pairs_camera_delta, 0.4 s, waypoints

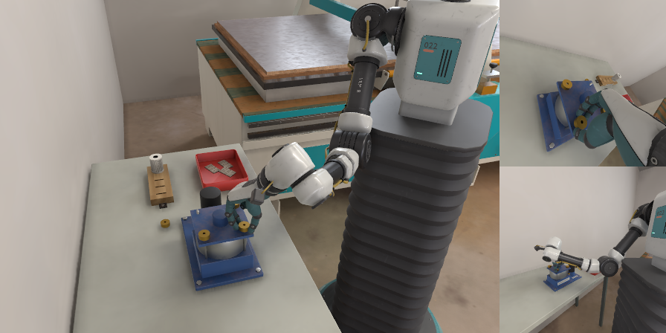R -13 139 932, 0 85 53, -85 -27 44, 20, tips 14 28 124, 24 63 125, 5 64 125, -9 41 57, -22 41 51. Base. Camera 754, -1 -85 -53

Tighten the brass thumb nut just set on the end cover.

position x=+0 y=-1 z=+1 rotation rx=-0.1 ry=-41.0 rz=-26.1 grip=+10 thumb thumb_x=+1 thumb_y=-4 thumb_z=+0 index index_x=+0 index_y=+5 index_z=+0 middle middle_x=+0 middle_y=+6 middle_z=+0 ring ring_x=-1 ring_y=-1 ring_z=+6 little little_x=+1 little_y=-2 little_z=+5 | base forward=+0 left=+0 turn_left=+0.0
